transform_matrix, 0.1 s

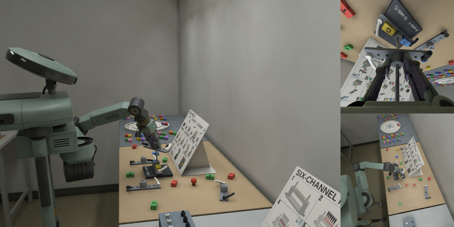R 627 216 1020, 45 27 -85, -51 86 -1, 30. Base. Camera 157 -1210 1478, 36 91 -20, 93 -37 -2
matrix: -0.729 -0.515 0.452 0.627 -0.441 0.857 0.266 0.216 -0.524 -0.005 -0.852 1.020; gripper: 0.030
base: 0.000 0.000 0.000

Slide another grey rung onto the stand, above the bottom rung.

matrix: -0.730 -0.514 0.451 0.627 -0.441 0.858 0.264 0.216 -0.523 -0.006 -0.853 0.988; gripper: 0.001
